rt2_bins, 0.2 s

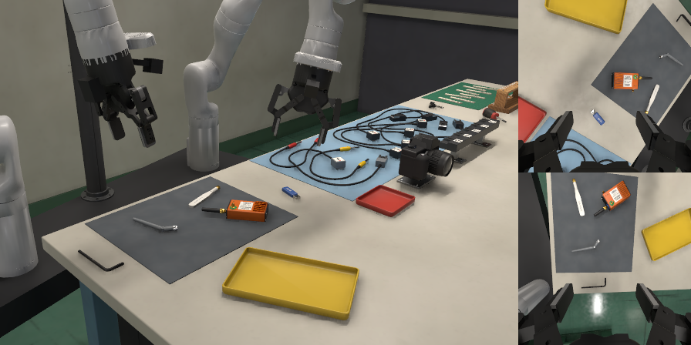R 356 -243 220, 15 15 -98, 98 -18 12, 85. L 525 53 171, -6 -29 -95, -88 -43 19, 85. Camera 973 -827 520, -48 78 -41, 85 53 2

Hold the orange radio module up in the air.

0 123 134 115 134 127 93 0 127 122 119 119 125 88 0
